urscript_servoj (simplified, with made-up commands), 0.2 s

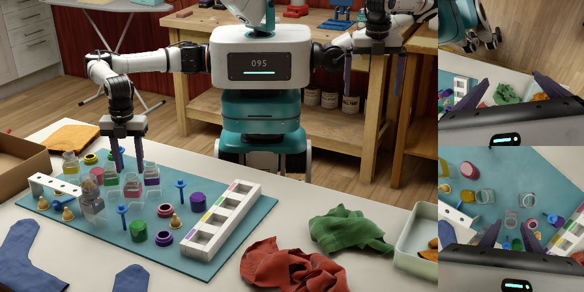R joints 100 67 -93 100 -85 96 -147, 449 -372 149, 0 0 -100, 0 100 0, 55. L joints 6 120 28 118 -47 101 -141, 288 333 331, 0 0 -100, 0 100 0, 128. Torso joints 328. Base. Camera 1699 81 916, -87 -13 -48, -12 99 -5
right: servoj([1.7440, 1.1654, -1.6149, 1.7444, -1.4861, 1.6734, -2.5603])
right: rq_move(146)
left: servoj([0.0970, 2.0964, 0.4877, 2.0619, -0.8172, 1.7676, -2.4634])
left: rq_move(0)
set_torso([0.328])
set_base([0.000, 0.000, 0.0000])

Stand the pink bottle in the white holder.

right: servoj([1.7162, 1.1688, -1.6235, 1.7475, -1.5034, 1.6420, -2.5622])
set_base([0.000, 0.000, 0.0001])
